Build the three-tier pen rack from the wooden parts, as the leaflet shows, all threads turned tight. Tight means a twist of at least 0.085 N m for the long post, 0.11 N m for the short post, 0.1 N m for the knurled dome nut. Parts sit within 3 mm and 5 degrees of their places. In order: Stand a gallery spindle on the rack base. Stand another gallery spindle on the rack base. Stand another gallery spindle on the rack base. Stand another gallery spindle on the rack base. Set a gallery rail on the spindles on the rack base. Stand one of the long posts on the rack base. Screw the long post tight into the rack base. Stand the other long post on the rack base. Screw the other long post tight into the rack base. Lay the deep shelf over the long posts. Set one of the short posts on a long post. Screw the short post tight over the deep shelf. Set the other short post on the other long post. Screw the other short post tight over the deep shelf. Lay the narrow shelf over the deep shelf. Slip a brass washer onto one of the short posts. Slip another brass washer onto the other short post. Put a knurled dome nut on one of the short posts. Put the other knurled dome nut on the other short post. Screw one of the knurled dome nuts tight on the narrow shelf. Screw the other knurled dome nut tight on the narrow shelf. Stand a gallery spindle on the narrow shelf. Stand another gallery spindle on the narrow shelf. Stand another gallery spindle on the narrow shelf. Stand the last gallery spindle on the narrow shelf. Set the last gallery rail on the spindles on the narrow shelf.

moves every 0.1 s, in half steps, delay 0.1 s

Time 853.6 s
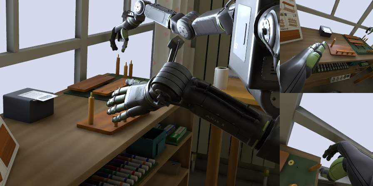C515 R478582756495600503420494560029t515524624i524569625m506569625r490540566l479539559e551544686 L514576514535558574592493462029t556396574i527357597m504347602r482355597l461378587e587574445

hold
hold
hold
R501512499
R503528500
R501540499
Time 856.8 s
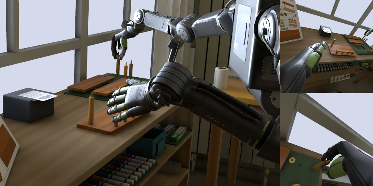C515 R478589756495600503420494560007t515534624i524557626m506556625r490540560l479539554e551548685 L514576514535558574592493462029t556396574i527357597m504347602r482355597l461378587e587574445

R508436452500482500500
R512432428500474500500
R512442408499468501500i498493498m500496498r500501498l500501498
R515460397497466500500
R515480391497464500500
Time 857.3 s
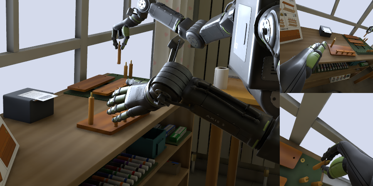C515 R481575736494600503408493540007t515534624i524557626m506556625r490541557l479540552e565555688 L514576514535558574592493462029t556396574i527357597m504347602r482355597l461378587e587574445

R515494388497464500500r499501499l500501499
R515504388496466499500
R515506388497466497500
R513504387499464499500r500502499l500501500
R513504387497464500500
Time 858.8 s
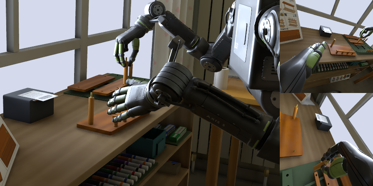C515 R491579650497600496413495451007t515534624i524557626m506556625r490543556l478542551e572575678 L514576513535558574592493462029t556396574i527357597m504347602r482355597l461378587e587574445

R512518399497468500500
R513524412500474500500
R509528439500482500500
R504532470
R501528490497498500500
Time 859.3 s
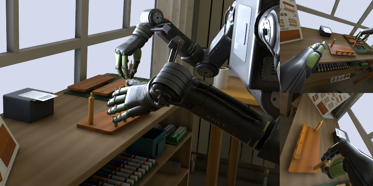C515 R494586628498600495426495432007t515534624i524557626m506556625r490543556l478542551e569579673 L514576513535558574592493462029t556396574i527357597m504347602r482355597l461378587e586574445

R501514499
Rt502510497i498492497m500497499
hold
hold
hold
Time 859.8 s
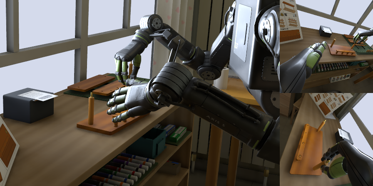C515 R494589628498600494427495432007t515534624i524557626m506556625r490543556l478542551e570580673 L514576513535558574592493462029t556396574i527357597m504347602r482355597l461378587e587574445

R501500501
R501500504
hold
hold
hold
R500502500500500503500
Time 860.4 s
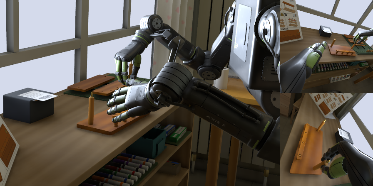C515 R494589628498600494427495432007t515534624i524557626m506556625r490543556l478542551e570580673 L514576513535558574592493462029t556396574i527357597m504347602r482355597l461378587e587574445

R497504500499500504500
R500504500
R500502500
R500502500
R500504500
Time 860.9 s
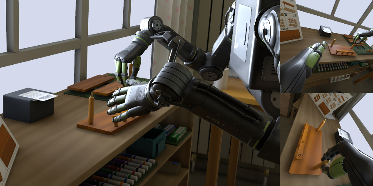C515 R493590628496600494427493432007t515534624i524557626m506556625r490543556l478542551e572581673 L514576513535558574592493462029t556396574i527357597m504347602r482355597l461378587e587574445

R503506500
R503506500
hold
R500500500
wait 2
R500500500500540500500e515520481
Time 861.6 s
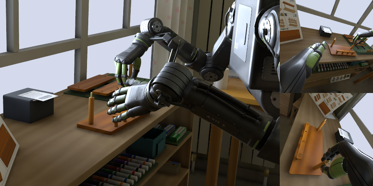C515 R494591628496600494427493432007t515534624i524557626m506556625r490543556l478542551e572581672 L514576513535558574592493462029t556396574i527357597m504347602r482355597l461378587e587574445

R501502499501580501500
R501502499501598501500e511544452
R501500499501600501500
R500500497500600500500
R500500497500596500500
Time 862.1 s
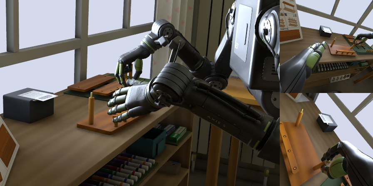C515 R494591628493600498400493499007t514534624i524556626m506556625r490543556l478542551e572592660 L514576513535558574592493462029t556396574i527357597m504347602r482355597l461378587e586574445

R500500497501572501500
R500500497501544501500
R499500499500530500500
R499500499500528500500t504510497m500496498
R497498497500528500500e483516449
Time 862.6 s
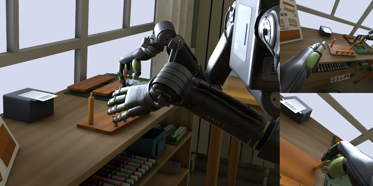C515 R494591628492600502413492548007t514534624i523556626m506556625r490543556l478542551e565595649 L514576513535558574592493462029t556396574i527357597m504347602r482355597l461378587e586574445

R497498497500528500500e495534391
R500500497500526500500t504509498i499494498m500497499e499532384
R504500499501518499500t501504499i499497499m500499499
R503500500501504499500t500499500i500501500m500501500
R500500503501462499500t500497500i500502500m500502500
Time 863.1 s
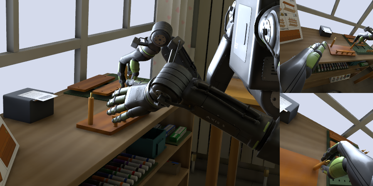C515 R494591627493600503424493565008t514534624i524557626m506557625r490543556l478542551e564600631 L514576513535557574592493462029t556396574i527357597m504347602r482355597l461378587e587574445

R501500504500414497500t500495500i500504500m500504500
R503500506499390499500t500492500i500510500m500510500r500498504l501498502
R501498507500386500500t500494500m500508500l500499503
R501496507500384500500t501498500i500505499r500498507l501498506e519472580
R500498506497382500500l500499503
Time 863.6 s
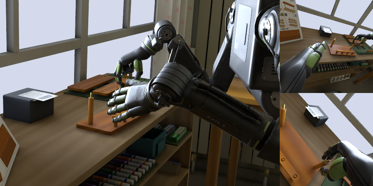C515 R494592628494600500401494488026t514526624i524567626m506566625r490541559l478541553e572596650 L514576513535557574592493462029t556396574i527357597m504347602r482355597l461378587e587574445

R499496504497380500500r500500503l501498503e475458565
R499496504499380501500r500500502l501499503
R499496504499380501500r500500502e444430571
R499496504497380500500r500500502l500500502e434410578
R499496504499382499500r500500502l500500501e424398566
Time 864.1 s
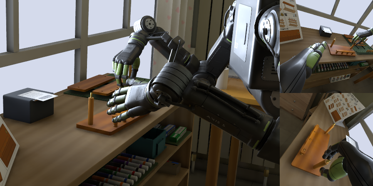C515 R494591628498600495477495403025t515527624i524566625m506567625r490541565l479539559e560580669 L514576513535557574592493462029t556396574i527357597m504347602r482355597l461378587e587574445

R499496504499386499500e417404536
R499496504499386499500e414410511
R499498501497384500500e411414494
R499496501499414499500e435434489
R500496503499460499500
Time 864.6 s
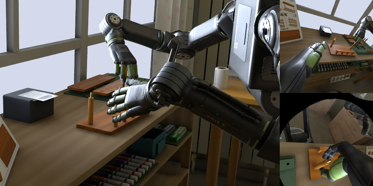C515 R493591628504600496565494424025t515527624i524566625m506567625r490541566l479539559e538557672 L514576513535557574592493462029t556396574i527357597m504347602r482355597l461378587e586574445

hold
hold
hold
R501500496
R500500492t500504501i500497501m500495500e497490503
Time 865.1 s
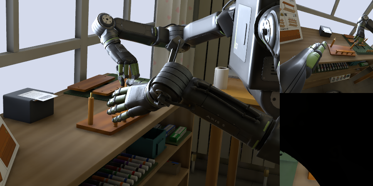C515 R493591629504600496572494431025t515527624i524566625m506567625r490541566l479539559e538557672 L514576513535558574592493462029t556396574i527357597m504347602r482355597l461378587e586574445

Re499490504
Rt500504500i500496500m500495500
Rt500506500i500494500m500495500
Rt500506500i500494500m500495500
Rt500505500i500494500m500497500
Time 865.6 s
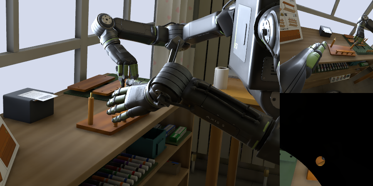C515 R493591628504600496572494430013t515533625i524561626m506561626r490541566l479539559e537555672 L514576513535557574592493462029t556396574i527357597m504347602r482355597l461378587e587574445

Rt500506499i500493499m500500499
R501498501t500504499i499497499m500497499
Rt501508497i499496498m500494497r500500498l500501498
Rt501509497r500500497l501500497
R501498501501508501500t501508497
R504498501501550501500m500495498r500500497l501501497e537484539
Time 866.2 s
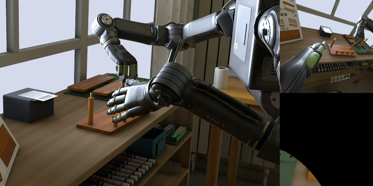C515 R493591628504600496571494430008t515536624i524558625m506559625r490541564l479539557e538556672 L514576513535557574592493462029t556396574i527357597m504347602r482355597l461378587e586574445

R506498503501594501500i499496499r500500497l500500498
R507498504499614501500t501509498i499496499l500500498
R507498504499618501500t501510497i499495498m500494498r500500497l500500498
R507500504499614501500t502511497l500501498
R506500503499608501500m500492497r500501497l500501498
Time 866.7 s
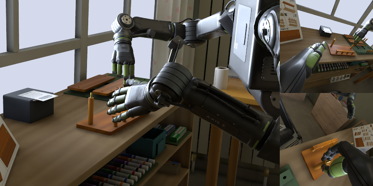C515 R493591628499600495491495401007t514536624i524558625m506560626r490541560l479539554e561549689 L514576513535557574592493462029t556396574i527357597m504347602r482355597l461378587e587574445

R506500503500596500500l500501498
R506500500500584500500r500501498
R506500500501576501500l500501499
R506500500501574501500
R504500499499572501500t503510497r499501499
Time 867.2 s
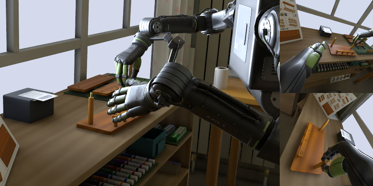C515 R494591628496600497422495438007t515537624i524558625m507560626r490542557l478541551e573541694 L514576513535557574592493462029t556396574i527357597m504347602r482355597l461378587e586574445

R504500499499574501500
R503500497501580501500
R504500496501596501500e442558468
R503500494500610500500e405548454
R500500494500616500500e379542435
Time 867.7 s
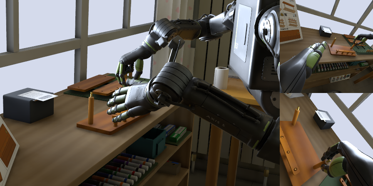C515 R495592628494600500401494510007t515537624i525558625m507560626r490542556l478541551e562551689 L514576513535558574592493462029t556396574i527357597m504347602r482355597l461378587e587574445

R500498494503608500500t502507498i499496499m499494498e385548423
R501498496504566501500t500502500i500499500m500498500
R500498497503512500500t500499500i500501500m500501500
R501498501501452499500t500497500i500504500m501504500
R500500503499410499500t500494500i500506500m500506500r500500501
